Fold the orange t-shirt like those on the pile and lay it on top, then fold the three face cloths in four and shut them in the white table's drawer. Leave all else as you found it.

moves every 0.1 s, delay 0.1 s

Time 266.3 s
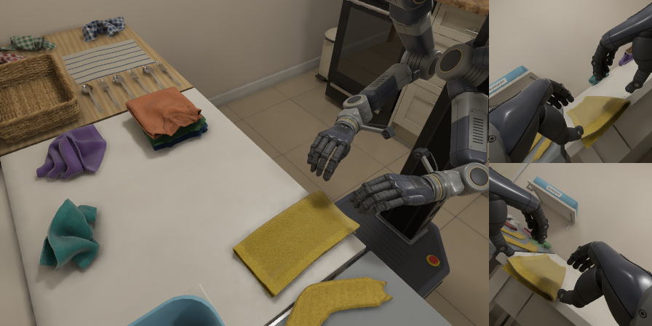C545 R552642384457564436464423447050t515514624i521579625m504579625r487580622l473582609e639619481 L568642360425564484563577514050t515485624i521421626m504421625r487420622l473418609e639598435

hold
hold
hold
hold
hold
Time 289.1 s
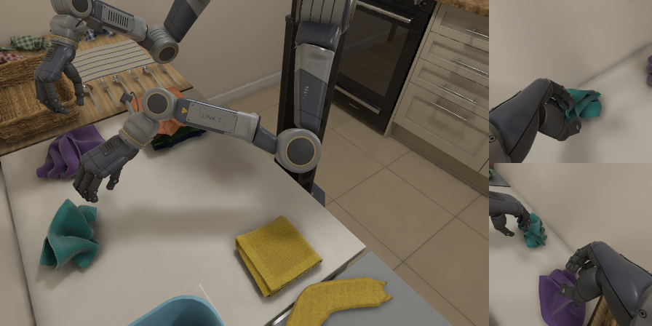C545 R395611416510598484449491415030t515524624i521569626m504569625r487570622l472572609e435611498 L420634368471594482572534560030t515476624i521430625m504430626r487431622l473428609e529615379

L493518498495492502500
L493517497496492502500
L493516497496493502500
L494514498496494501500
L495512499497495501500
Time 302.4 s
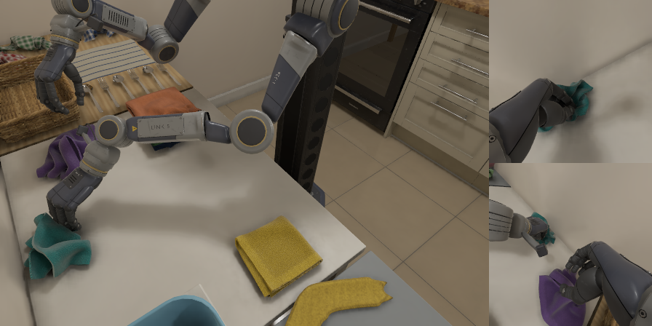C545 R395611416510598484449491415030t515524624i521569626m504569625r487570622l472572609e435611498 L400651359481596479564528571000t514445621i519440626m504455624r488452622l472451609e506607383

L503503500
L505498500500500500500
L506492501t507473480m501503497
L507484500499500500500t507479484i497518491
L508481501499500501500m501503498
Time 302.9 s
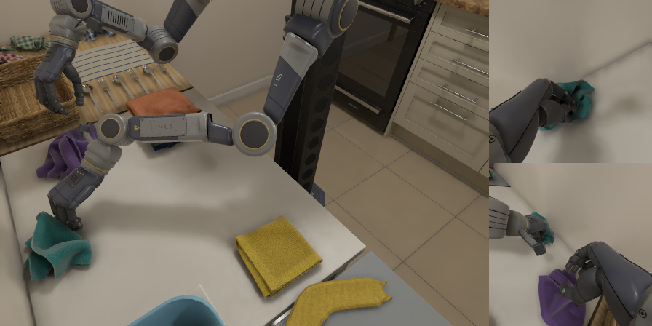C545 R394611416511598484449491415030t515524624i521569626m504569625r487570622l472572609e435611498 L402649359481596479564528571000t513434616i522448623m504460620r488452622l472451609e508607383

L508480501499501501500t507482487i498514493
L508481500499501501500t507484488e506497493
L507483500t507485489i498512494
L506486500499500501500i500513494
L503492501
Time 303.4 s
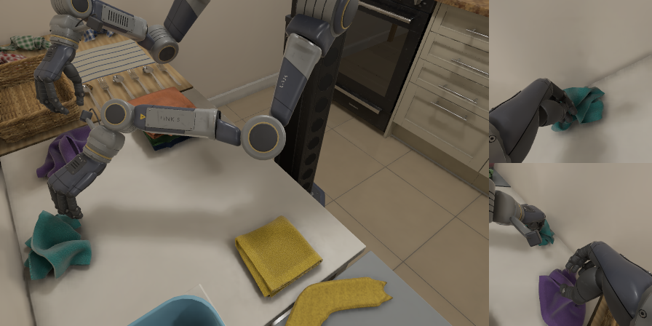C545 R395611416510598484449491415030t515524624i521569626m504569625r487570622l472572609e435611498 L405640359479595478564530570000t512430613i521452621m504459621r488452622l472451609e512607380

Lt507491491i498510495m501500499r500497500l500497500
Lt506493493i498508496
L501499500t506489490i499511494m500501498l500497500
Lt504494495i500509495m499500499r500498500l500498500
L502499502498501501500t502512507i502495501m498488504r499489502l497489502
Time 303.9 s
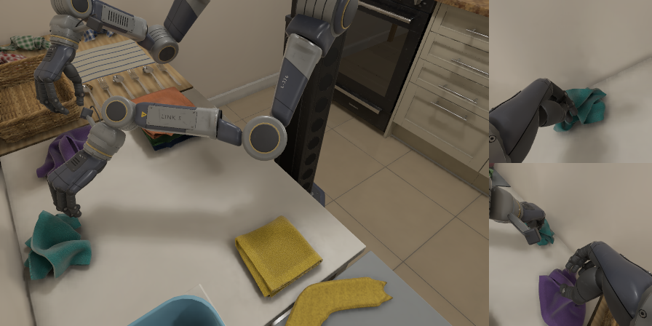C545 R395611416511598484449491415030t515524624i521569626m504569625r487570622l472572609e435611498 L406638359479595477564531570000t511429611i519453620m505460619r488450622l473448609e512607379

L503500503497501503500t498539515i503476505m496467507r497471502l497472502
L503500503497500503500t496564516i502457506m498454506r499462500l499467500
L503500502496500503500t496557511i502462503m499465502r501475499l502472497
L502500503496500504500t502541501i500474499m501478499r502488498l502485496
L502500503496500504500i497489499m502490499r501493499l502492497
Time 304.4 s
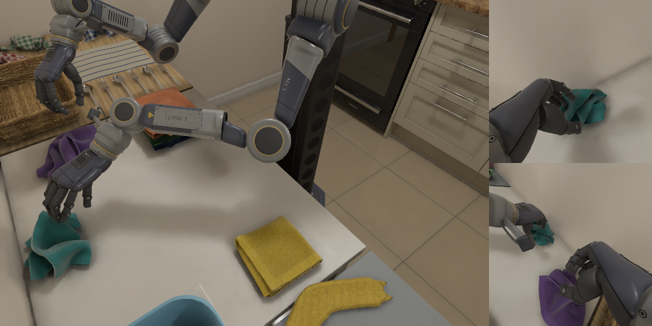C545 R395611416511598484449491415030t515524624i521569626m504569625r487570622l472572609e435611498 L407638360474592472563538567057t511487627i525415625m501415626r487413623l471412610e515610380

L502500502496501503500t503508498
L502500502496501503500
L502501502497500504500
L501501502497500504500
L501500501496500504500t501500500i499500501
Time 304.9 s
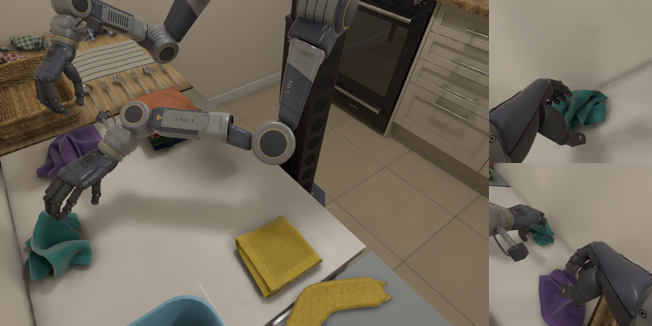C545 R395611416511598484449491415030t515524624i521569626m504569625r487570622l472572609e435611498 L407639361467588466561547564075t514498625i522408625m503408625r487408622l473408608e518613382

L502500501496500503500t501500499m501500500
L502500501496501503500
L501501501496501504500
L501502501496500504500
L500503501496500504500
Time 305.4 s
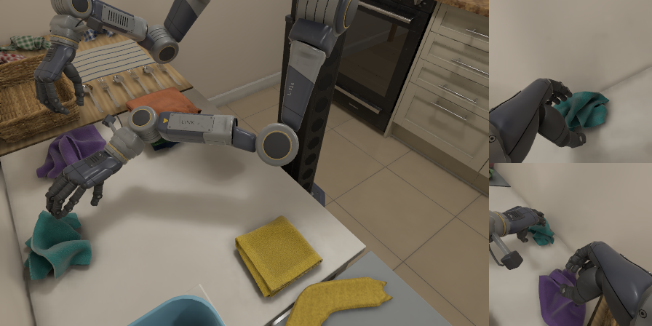C545 R395611416510598484449491415030t515524624i521569626m504569625r487570622l472572609e435611498 L407639361461583460558556560075t515498624i521408625m504408625r487408622l473408608e520615383

L500502500496501504500
L500503500496501503500
L500504500497500503500
L500504500497500504500
L499503500497501503500
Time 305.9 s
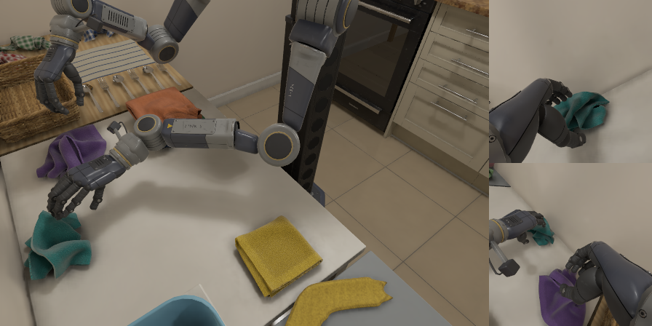C545 R395611416510598484449491415030t515524624i521569626m504569625r487570622l472572609e435611498 L406641361456577455554563555075t515498624i521408626m504408625r487408622l473408608e521617385

L499503500497501502500
L499503499498501502500
L499504498498501502500
L499504498498500502500
L498504499498500502500
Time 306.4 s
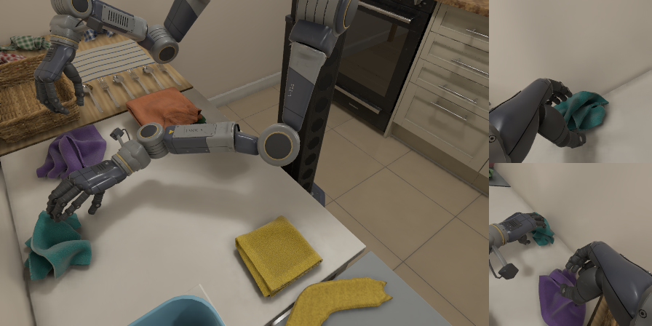C545 R395611416510598484449491415030t515524624i521569626m504569625r487570622l472572609e435611498 L405643360452573452552568551075t515498624i521408626m504408625r487408622l473408608e522617386

L498504498498501502500
L498503498499501502500
hold
hold
hold
L498497501
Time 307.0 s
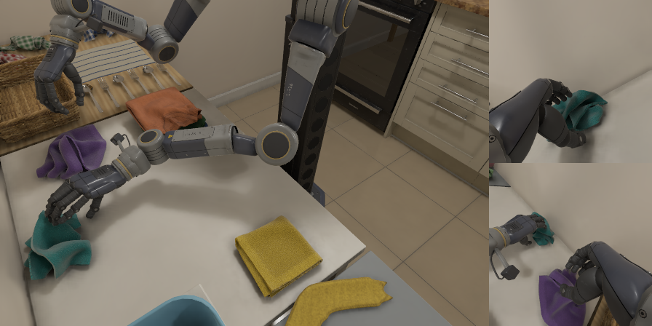C545 R395611416510598484449491415030t515524624i521569626m504569625r487570622l472572609e435611498 L403645359449571451551570550075t515498624i521408626m504408625r487408622l473408608e521617386

L495495502499499500500
L494495502499498500500
L494495502500498500500
L495496500
L495497498500498500500
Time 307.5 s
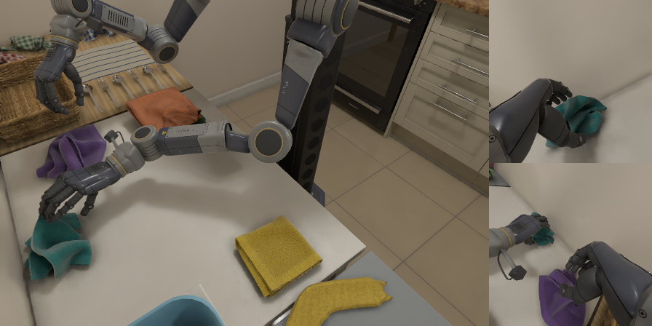C545 R395611416511598484449491415030t515524624i521569626m504569625r487570622l472572609e435611498 L400643360451571450550571550075t515498624i521408626m504408625r487408622l473408608e517616386

L495498496
L495499495500498500500
L495499493500497500500
L495499493
L496499492e491493496
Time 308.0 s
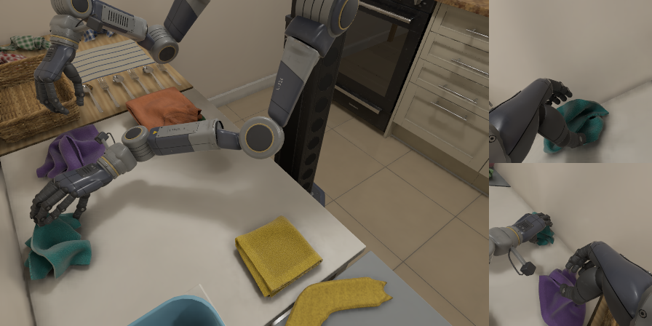C545 R395611416510598484449491415030t515524624i521569626m504569625r487570622l472572609e435611498 L397643356453571447547571552075t515498624i521408626m504408625r487408622l473408608e512613387

L496499492
L496498493
L497498495
L499497496
L500495497
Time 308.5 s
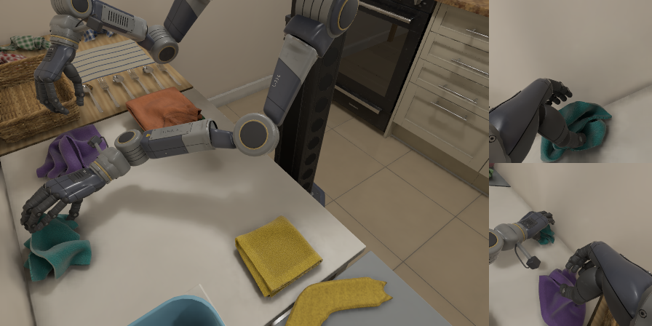C545 R395611416511598484449491415030t515524624i521569626m504569625r487570622l472572609e435611498 L395642353453571447548571552075t515498624i521408626m504408625r487408622l473408608e509610385

L500494498
L500493499
hold
hold
hold
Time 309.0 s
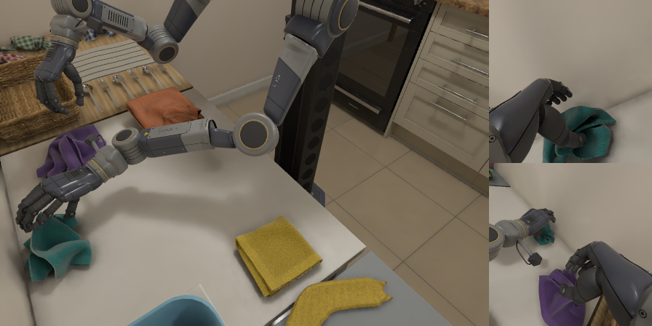C545 R395611416511598484449491415030t515524624i521569626m504569625r487570622l472572609e435611498 L394640352453571447548571552075t515498624i521408626m504408625r487408622l473408608e509610385

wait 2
L501501500502499499500t500493500i500507500m500508500r500507500l499506501
L500503499505499496500i500512500m500511500r500511500l499506501
L499504499506500495500m500510500l499505500
L499504500506501495500t500494500i500504500r500505500
L499504500507500494500t500499500m499500500r500503500
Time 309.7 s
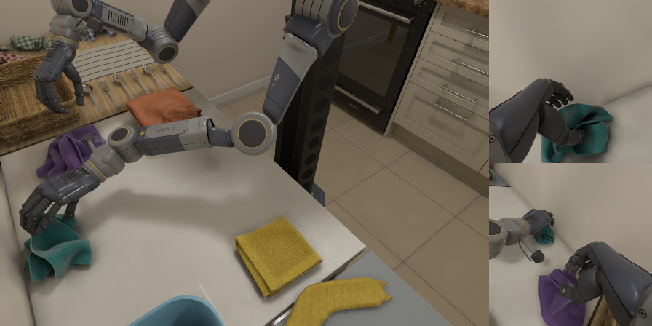C545 R395611416511598484449491415030t515524624i521569626m504569625r487570622l472572609e435611498 L394642351457577452551564557058t515492624i521419626m504418625r487418622l473416610e508609385

L499504500507500494500t501491500i500504500m500502500r500506500l500506499
L500505500507500494500t501482498i499510499m500505499l500507500
L500505499507500493500t502475496i499514498m500508498r500505500l500507500
L499504499508500493500t501483497m500508499r500506500l500506500
L500504500508500494500t500494500m500506500r500508500l500508500
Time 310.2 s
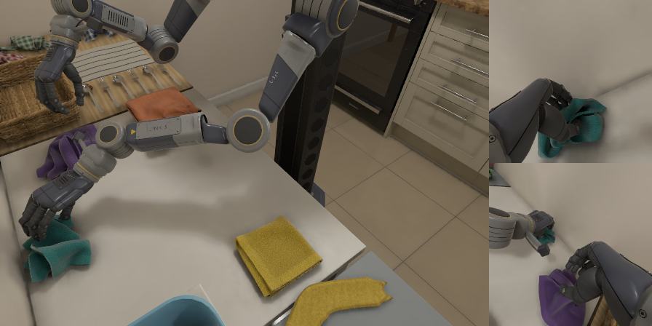C545 R395611416510598484449491415030t515524624i521569626m504569625r487570622l472572609e435611498 L393646351468587463558549565029t516471622i520430624m504425624r487424622l472422609e505607385

L500504500507500494500t499503502i500502501m500505501r500508500l500508500
L500504500507500493500t499505502r500506500l500506500
L501504499507500494500t499505501m500503500r500505500l500505500
L500503499506500495500i501501500m500503500r500505499l500504500
L500504500506500495500
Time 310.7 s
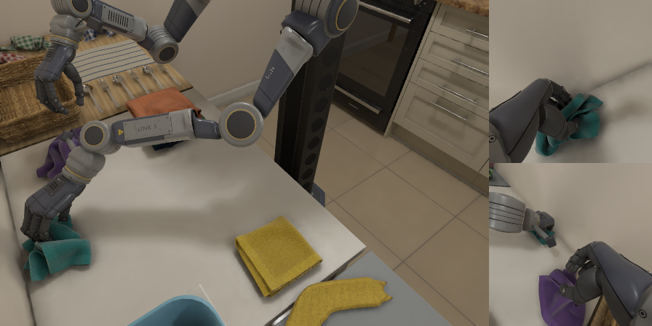C545 R395611416510598484449491415030t515524624i521569626m504569625r487570622l472572609e435611498 L393648351478595476563532571025t516471623i520433625m504431625r487434622l472432609e501603385

L501503500505500495500t500503501l500502500
L501503501503500497500
hold
Ll500501500
Lt500503501
Lr501502500
hold
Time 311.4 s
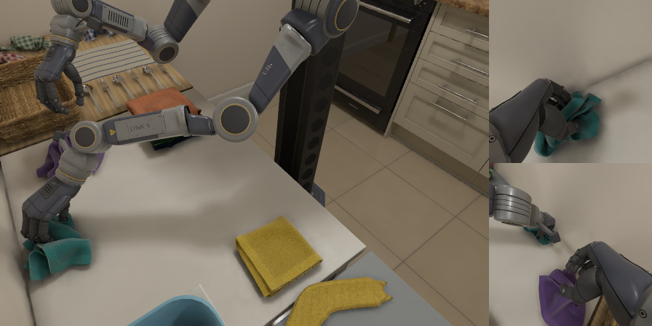C545 R395611416510598484449491415030t515524624i521569626m504569625r487570622l472572609e435611498 L393649351484597482565524572025t515472624i521433625m504432625r487437621l473436609e498600385

Lt500499500i500502500m500502500
Lt501486496i499509498m500506499
L502501501t503471489i499517495m500510497l500501500
Lt505462481i499522492m501513496r500502500
Lt504469483i499519492m501511496r500503500l500503500
Lt504471484i499520492m501511496r500504500l500503500
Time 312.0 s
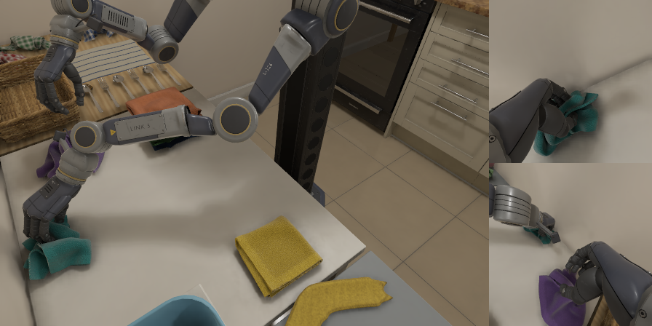C545 R395611416511598484449491415030t515524624i521569626m504569625r487570622l472572609e435611498 L393649352484597482565524572005t516459620i521440624m504439623r488438621l473437609e498600385

Lt504471484i499521492r500504500l500504500
Lm500511497
Lt505470483i500523491m500512496r500504500l500503500
Lt505469482i501524490m500512496r500504500l500503500
L502499500m501512495r500504500
Lt505468481i501525489m501513495r500504499l500502500
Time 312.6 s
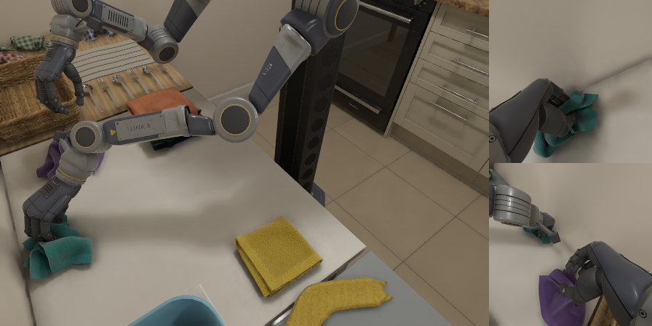C545 R395611416510598484449491415030t515524624i521569626m504569625r487570622l472572609e435611498 L393649352484597482565524572004t515459621i519440625m504440624r488442622l473442609e498600385

L501500500t504467481r500504499l500502500
hold
Lm500513494
Li499526489r500503499l500501500
Lt505466480
Lm501514495r500504499l500501500
Li499526488m502514494l500501500
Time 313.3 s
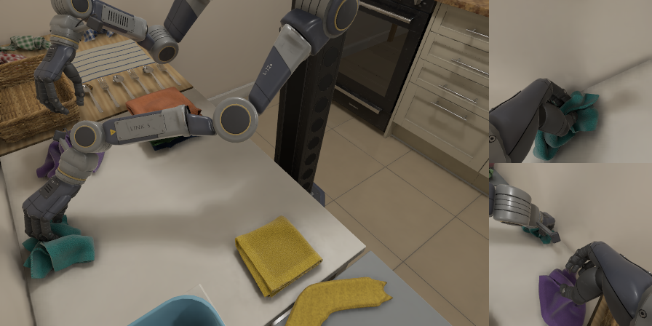C545 R395611416511598484449491415030t515524624i521569626m504569625r487570622l472572609e435611498 L393649352484597482565524572003t516459622i520441626m503442625r487445622l473445609e498600385

R501499501 L502499500t505465479i499527488r501504499l500502500
R501499504500499501500 L502497500t505464479m502514494r501504499
R502498507500497501500 L503493501
R502497510501496501500 L504489501500501500500m500515493e503498494
R501497512501496502500 L504487501t504463478i498527487r500504499l500501500e504497493
R502497512501496503500 L505485501500501501500
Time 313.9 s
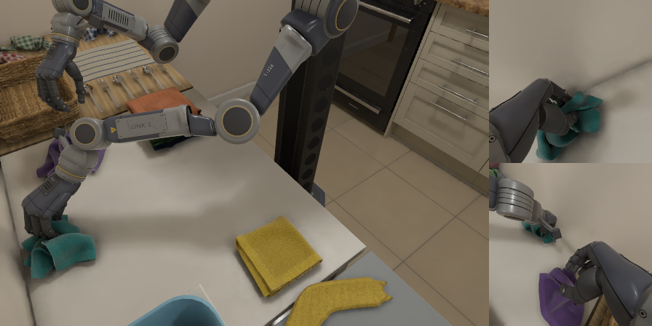C545 R395611419510598485452491413030t515524624i521569626m504569625r487570622l472572609e435611499 L394647352484597482565524572003t517459622i522441626m505442626r487447622l473447609e499600383

R504496513501495502500 L506483502500501501500
R505496513501495502500 L508481502499501500500
R506497512502494503500 L508478502499501500500i499528487
R509497509502493505500 L510476502500501501500
R512496507502493507500 L512474501500502501500
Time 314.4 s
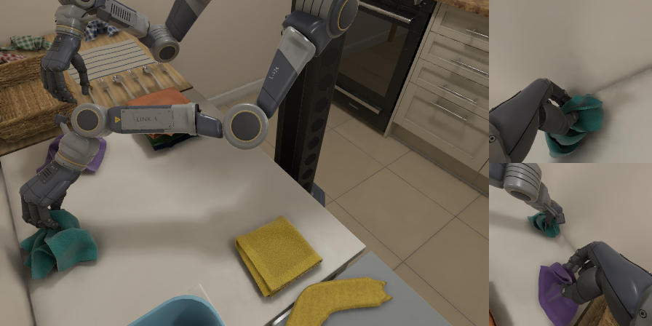C545 R396609425506599488461491408030t515524624i521569626m504569625r487570622l472572609e435612503 L397637353483597481566525570003t517459622i521441626m505442626r487448622l473448609e503601380

R515496506503493509500 L516472501499502500500m500516493
R516496505504493512500 L520469502499502501500
R518496505504492514500 L524466502499502501500l500501500e515499488
R520496505504492514500 L527464502499502500500t505462477i499529486
R521497505504492514500 L528463502499502500500r501503499
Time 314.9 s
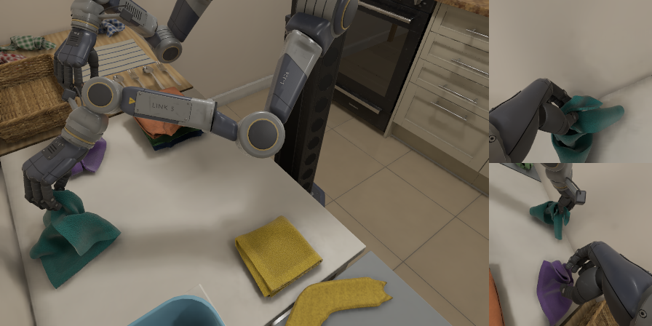C545 R403607429488599493476491403030t515524624i521569626m504569625r487570622l472572609e437614505 L406621353480596481568528567002t516459622i520441626m502443626r487449622l473448609e510602375

R521498504504492514500 L528463502500502501500
R520498504504492513500 L526463502500502501500
R520499504504493512500 L523463501499502500500e507490488
R519500502503494510500 L520465501499502500500e504487488
R519500500502495508500 L518466501e502487490
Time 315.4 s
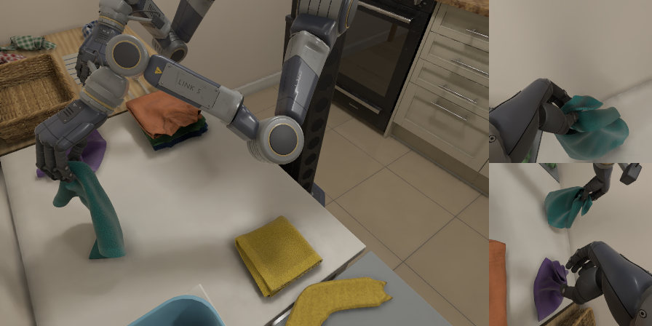C545 R413606431463593497493494400030t515524624i521569626m504569625r487570622l472572609e441617507 L420601354478596480571530564002t516459622i521441626m502443626r487449622l473449609e517600369

R520500498502495506500 L516468502500501500500
R520500496501495506500 L515469502500502500500
R519500494501496506500 L514471501
R518500494501496505500 L513472501500501500500
R517500494501496504500 L511475502500501500500
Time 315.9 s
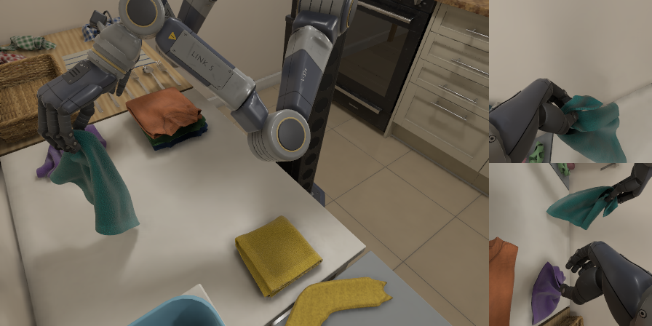C545 R423606429452587496502497400030t515524624i521569626m504569625r487570622l472572609e444619506 L429584354477595480572530562002t517459622i521441626m502443626r487449622l473449609e518593365

R517500493501497504500 L510477502
R515500493501497504500 L508479501500501500500e500487493
R513500494500497504500 L507481501
R512500495500497503500 L507484501
R510499496501498503500 L505487502499501501500
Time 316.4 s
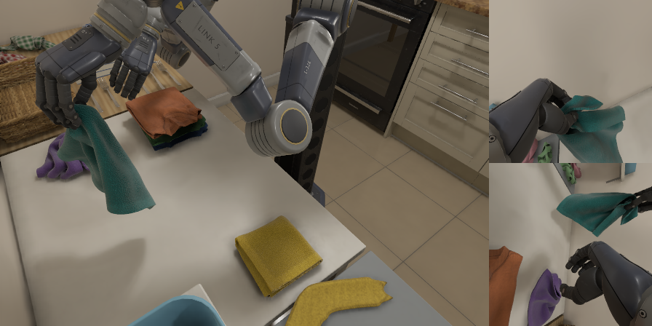C545 R431606425445583494509499400030t515524624i521569626m504569625r487570622l472572609e444619503 L434572354477595481573530561002t517459622i521441626m502443626r487449622l473449609e517586361

R506499498 L503492501
hold
hold
hold
hold
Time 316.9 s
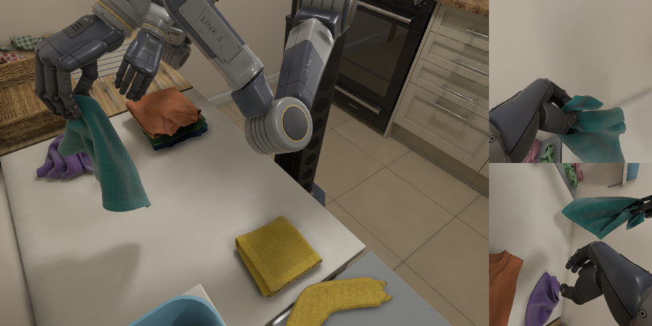C545 R434606423443582494511500401030t515524624i521569626m504569625r487570622l472572609e444618502 L435568354476595480574531560002t517459622i521441626m502443626r487449622l473449609e517585361

hold
L500499502
hold
hold
hold
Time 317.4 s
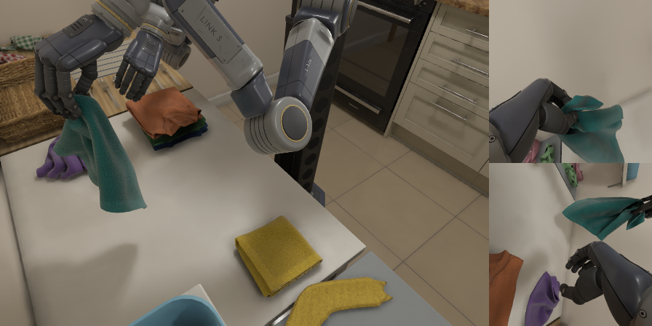C545 R434606423443582494511500401030t515524624i521569626m504569625r487570622l472572609e444618502 L435568355476595480574531560002t517459622i521441626m502443626r487449622l473449609e516585361

hold
hold
hold
hold
hold
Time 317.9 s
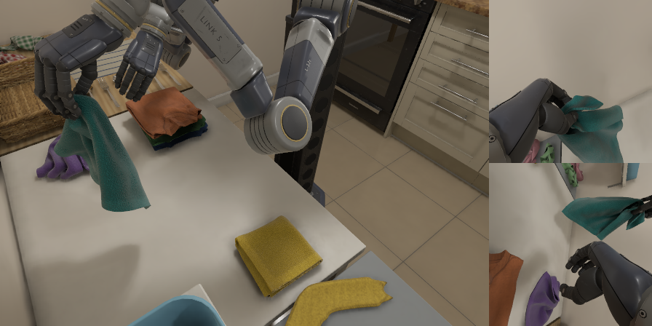C545 R434606423443582494511500401030t515524624i521569626m504569625r487570622l472572609e444618502 L435568355476595480574531560002t517459622i521441626m502443626r487449622l473449609e516585361

hold
hold
hold
hold
hold
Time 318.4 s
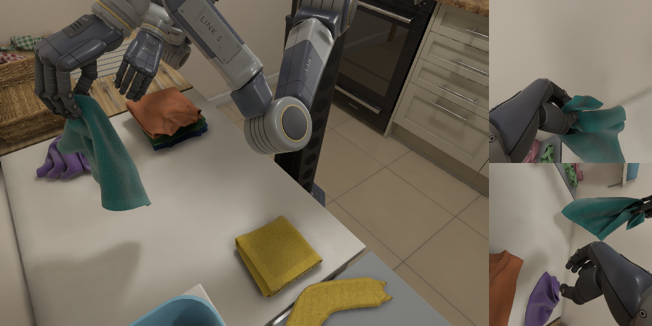C545 R434606423443582494511500401030t515524624i521569626m504569625r487570622l472572609e444618502 L435568355476595480574531560002t517459622i521441626m502443626r487449622l473449609e516585361

hold
hold
hold
hold
hold
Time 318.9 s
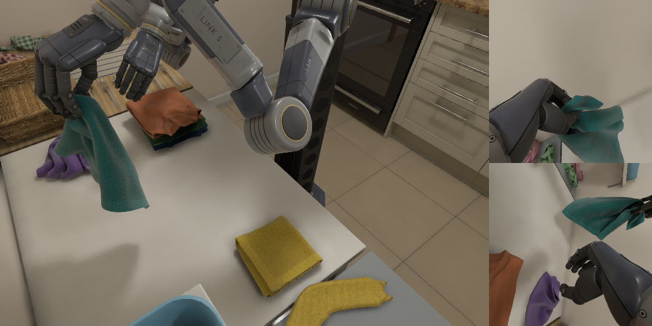C545 R434606423443582494511500401030t515524624i521569626m504569625r487570622l472572609e444618502 L435568355476595480574531560002t517459622i521441626m502443626r487449622l473449609e516585361

hold
hold
hold
hold
hold
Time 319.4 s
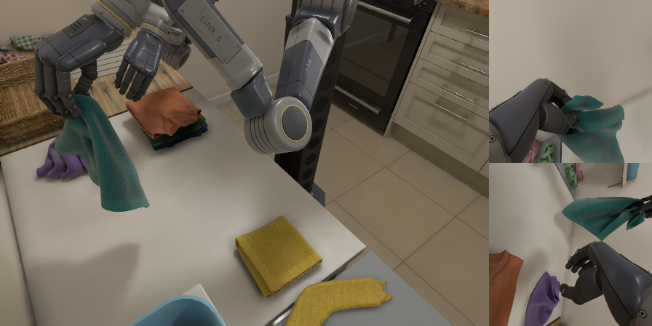C545 R434606423443582494511500401030t515524624i521569626m504569625r487570622l472572609e444618502 L435568355476595480574531560002t517459622i521441626m502443626r487449622l473449609e516585361

hold
hold
hold
hold
hold
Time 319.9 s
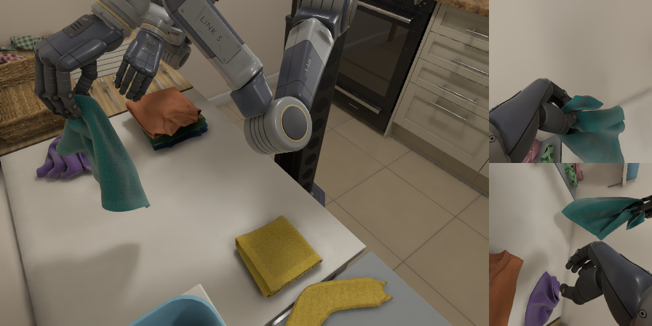C545 R434606423443582494511500401030t515524624i521569626m504569625r487570622l472572609e444618502 L435568355476595480574531560002t517459622i521441626m502443626r487449622l473449609e516585361

hold
hold
hold
hold
B499501499
B493506493
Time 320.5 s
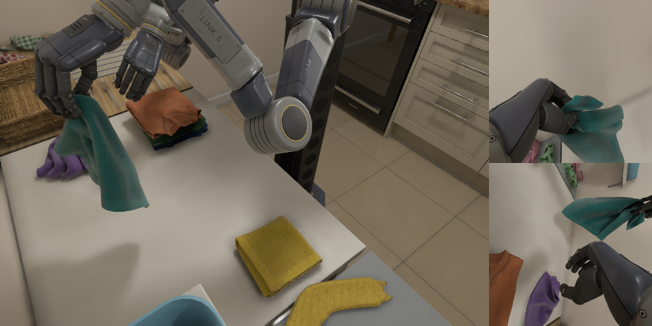C545 R434606423443582494511500401030t515524624i521569626m504569625r487570622l472572609e444618502 L435568355476595480574531560002t517459622i521441626m502443626r487449622l473449609e516585361

B485514483
B476522472
B469530464
B463536457
B459540451
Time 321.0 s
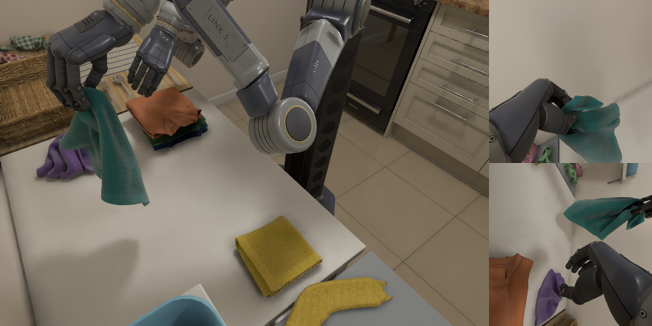C545 R440606428443582498504500400030t515524624i521569626m504569625r487570622l472572609e459619506 L437569360475595482577531555002t517459622i521441626m502443626r487450622l473449609e520585360

B456543447
B455545445
B455544446
L501500500 B456542448
Lm503515493 B460539452
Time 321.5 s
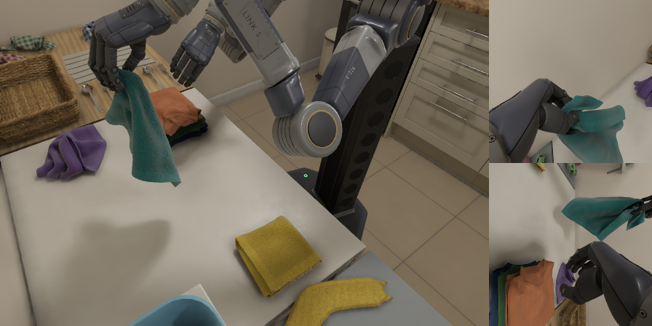C545 R468606440444582510483500401030t515524624i521569626m504569625r487570622l472572609e499619513 L449568374471595488587531537001t518458622i521441626m502444626r487450622l473449609e529585357

Ll500501500 B465535458
B471528465
B478520474
B486513484
B494505493
